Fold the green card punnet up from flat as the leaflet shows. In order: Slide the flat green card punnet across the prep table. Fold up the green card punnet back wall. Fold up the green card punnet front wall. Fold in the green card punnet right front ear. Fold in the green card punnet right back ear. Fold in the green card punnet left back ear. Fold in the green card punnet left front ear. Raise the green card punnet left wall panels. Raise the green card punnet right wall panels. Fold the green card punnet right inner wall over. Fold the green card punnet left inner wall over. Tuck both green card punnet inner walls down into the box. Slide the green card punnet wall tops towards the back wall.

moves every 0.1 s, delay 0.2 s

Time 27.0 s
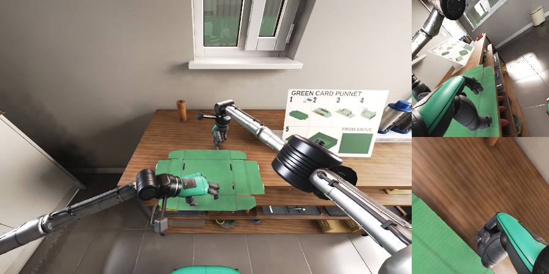C541 R516620368508586449486552584000t521544580i517548624m506544574r490540566l478538560e552555296 L498621306524597508408526471060t515491624i523416626m506415626r490460566l479461560e391574255 E500535

R501502487498500500500i500499499
R500501487i500499499
R500500490i500502501 L499498500499500502500t500495500i500504500m500505500
R500500494i500500501 L498494501498500506500
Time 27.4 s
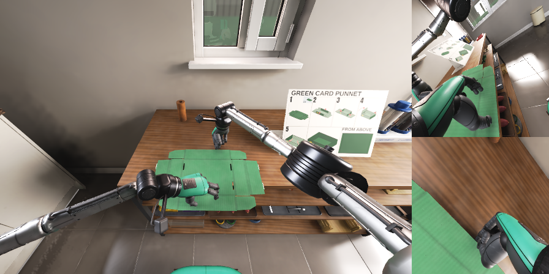C541 R516621363509585448486553584000t521544580i518546623m506544574r490540566l478538560e559560295 L498621306524597508408526471060t515491624i523416626m506415626r490460566l479461560e391574255 E500535

Ri499504502 L497491506497500510500t500491500i500508500m500509500
Ri500501501 L496490514496500513500t500489500i500512500m500512500
L496492523495500514500t500498500i500502500m500502500
L496493533495500516500t501487498i500506499m500507498r500500498l500500498
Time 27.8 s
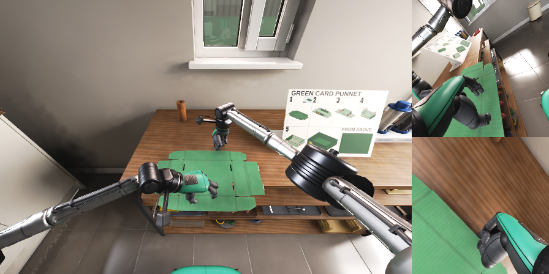C541 R516621361509585448486553584000t521544580i518546624m506544574r490540566l478538560e561561295 L496618309512599504406512470042t515482624i524424626m506425626r490460566l479461560e394574261 E500535

L496494538495501516500t500499500i500504500m500503500r500500501l501500500
L496495538496501515500t500497500m500504500r500500501l500500501
Ri499502501 L496497533497500513500t500494499i500504499m500504499r500499500l501500500
L497501522498500510500t499501500i500501500m500501500r499500500l500500501
